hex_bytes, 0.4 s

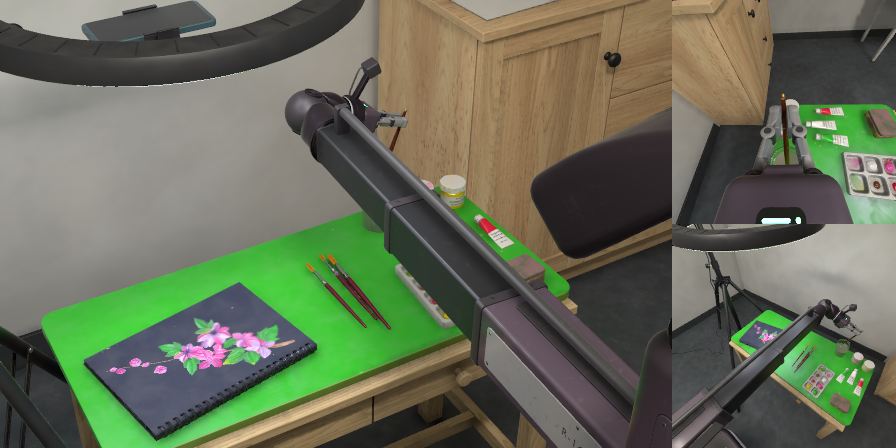R 101 900 1595, 80 35 49, 52 0 -85, 5. Camera 1690, -1 57 82, 100 1 0

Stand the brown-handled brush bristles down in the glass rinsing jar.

62D8008A88007EC7FEFF2
